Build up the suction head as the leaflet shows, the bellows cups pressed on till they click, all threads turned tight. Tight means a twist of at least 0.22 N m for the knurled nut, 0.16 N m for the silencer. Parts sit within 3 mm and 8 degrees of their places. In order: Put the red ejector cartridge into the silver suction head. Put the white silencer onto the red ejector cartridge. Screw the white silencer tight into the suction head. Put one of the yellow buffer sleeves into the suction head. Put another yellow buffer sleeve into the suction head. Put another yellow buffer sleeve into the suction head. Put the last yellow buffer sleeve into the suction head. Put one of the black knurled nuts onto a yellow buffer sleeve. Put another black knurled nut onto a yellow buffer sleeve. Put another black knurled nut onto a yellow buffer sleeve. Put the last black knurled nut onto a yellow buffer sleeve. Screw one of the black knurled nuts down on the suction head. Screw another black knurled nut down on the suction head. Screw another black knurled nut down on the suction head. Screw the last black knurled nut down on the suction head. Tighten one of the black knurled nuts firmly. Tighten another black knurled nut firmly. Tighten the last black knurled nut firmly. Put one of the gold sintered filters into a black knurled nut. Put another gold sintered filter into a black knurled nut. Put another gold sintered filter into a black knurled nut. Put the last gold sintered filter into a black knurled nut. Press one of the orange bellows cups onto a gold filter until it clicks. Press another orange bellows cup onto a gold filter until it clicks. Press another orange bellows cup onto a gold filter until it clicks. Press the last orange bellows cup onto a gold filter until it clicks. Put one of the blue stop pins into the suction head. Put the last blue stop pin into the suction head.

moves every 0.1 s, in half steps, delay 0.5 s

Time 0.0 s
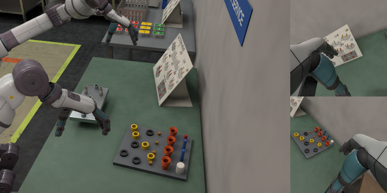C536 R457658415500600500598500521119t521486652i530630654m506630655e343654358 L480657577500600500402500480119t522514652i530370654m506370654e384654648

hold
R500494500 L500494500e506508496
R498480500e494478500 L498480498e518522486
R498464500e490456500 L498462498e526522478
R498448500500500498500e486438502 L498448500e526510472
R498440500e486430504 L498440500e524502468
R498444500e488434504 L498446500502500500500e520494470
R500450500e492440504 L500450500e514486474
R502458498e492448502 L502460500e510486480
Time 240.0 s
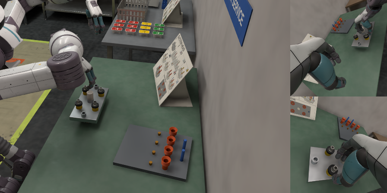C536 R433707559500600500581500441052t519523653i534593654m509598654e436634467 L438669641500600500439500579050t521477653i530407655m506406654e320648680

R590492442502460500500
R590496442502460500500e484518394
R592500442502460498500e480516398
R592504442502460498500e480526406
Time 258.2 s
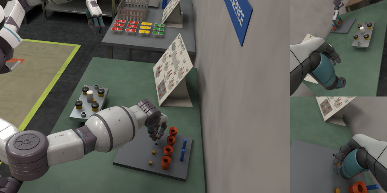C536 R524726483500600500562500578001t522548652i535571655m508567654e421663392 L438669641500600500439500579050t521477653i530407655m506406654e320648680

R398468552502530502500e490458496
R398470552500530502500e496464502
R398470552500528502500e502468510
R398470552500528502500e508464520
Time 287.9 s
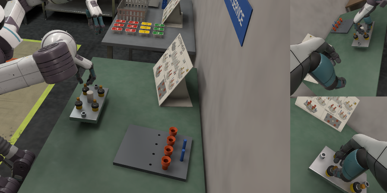C536 R434705559500600500600500496020t521538653i534578655m509578654e432618452 L438669641500600500439500579050t521477653i530407655m506406654e320648680

R600510442500498498500e494524438
R600510442500498498500e492520440
R600510442e492520446
R600510440502498500500e494526452
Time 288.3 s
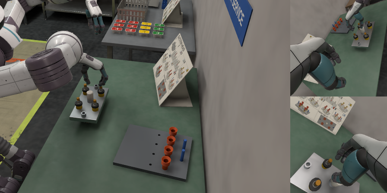C536 R449702550500600500600500497046t521525653i534591654m509591654e430618439 L438669641500600500439500579050t521477653i530407655m506406654e320648680

R600512440e494524458
R600510440500498498500
R600510442500498498500
R600510442500498498500e498526474
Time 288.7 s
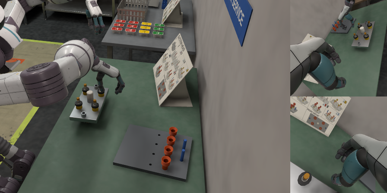C536 R470704538500600499600500499051t521522653i534593655m509594654e429623426 L438669641500600500439500579050t521477653i530407655m506406654e320648680

R600512442500498498500e500524482
R600510440500498498500e500520486
R600510442502498498500e504526492
R600510442502498498500e506528496
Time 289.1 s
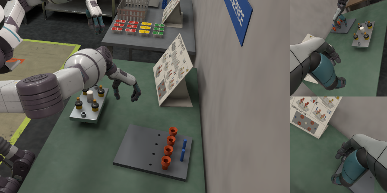C536 R490707526499600500600501500051t521522653i534593655m509594654e428628418 L438669641500600500439500579050t521477653i530407655m506406654e320648680

R600512444500498498500e508532502
R600510444500498498500e508530506
R596512446500498498500e514532516
R588514450e510530514
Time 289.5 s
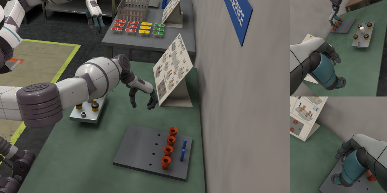C536 R511709514499600499600501502051t521522653i534593655m509594654e428633414 L438669641500600500439500579050t521477653i530407655m506406654e320648680

R572522460500498498500e510532516
R544532476e508528512
R520532492e506520508
R504520500
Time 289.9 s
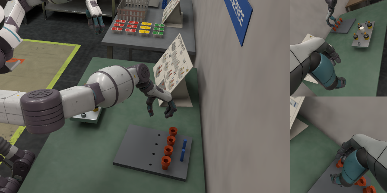C536 R531711502499600500600501503051t521522653i534593655m509594654e430639414 L438669641500600500439500579050t521477653i530407655m506406654e320648680

R500508502
hold
hold
hold
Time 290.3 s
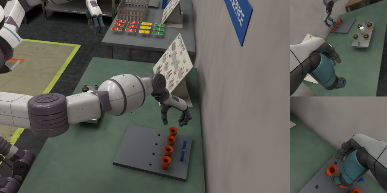C536 R546717494499600499600501505051t521522653i534593655m509594654e432646418 L438669641500600500439500579050t521477653i530407655m506406654e320648680

R500514500502500500500
R498528498502498500500
R498540498
R500542500
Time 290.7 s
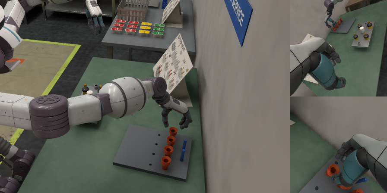C536 R546718494500600499600500504051t521522653i534593655m509594654e432647418 L438669641500600500439500579050t521477653i530407655m506406654e320648680

R502538500
R500530500e504512504
R500516500e502500504
hold
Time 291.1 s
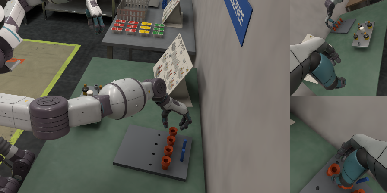C536 R546722494500600500600500505051t521522653i534593655m509594654e433650417 L438669641500600500439500579050t521477653i530407655m506406654e320648680

hold
hold
hold
Rt500505500i500497500m500497500
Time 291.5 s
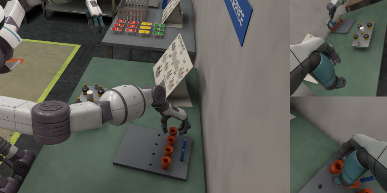C536 R546728494500600500600500505051t521522653i534593655m509594654e433653418 L438669641500600500439500579050t521477653i530407655m506406654e320648680

Rt500507500i500495500m500496500
Rm500496500
Rt500505500i500495500m500496500
Rt500504500i500495500m500496500
Ri500495500m500496500
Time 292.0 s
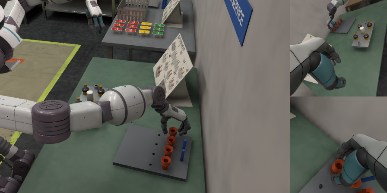C536 R546729494500600500600500505051t521522653i534593655m509594654e433652418 L438669641500600500439500579050t521477653i530407655m506406654e320648680

Rt500504500i500495500m500496500
Rt500504500i500495500m500496500
Rt500504500i500495500m500496500
Rt500499500i499500500m500496500
